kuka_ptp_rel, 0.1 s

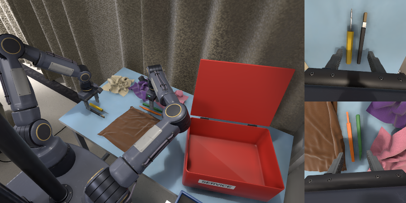R joints 7 70 57 64 -70 87 -46, 589 -48 69, 0 0 -100, 100 6 0, 55. L joints 25 26 23 115 -41 48 -63, 404 258 51, 0 -1 -100, -100 -1 0, 61. Torso joints 515. Base. Camera -55 -451 868, 58 38 -72, 55 -84 0

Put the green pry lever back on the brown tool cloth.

R: PTP_REL {A1 -0.29, A2 0.40, A3 -0.21, A4 -0.29, A5 -0.10, A6 -0.16, A7 0.09}
R: GRIP(48.1)
L: PTP_REL {A1 -0.16, A2 0.20, A3 -0.06, A4 -0.05, A5 -0.13, A6 -0.06, A7 0.23}
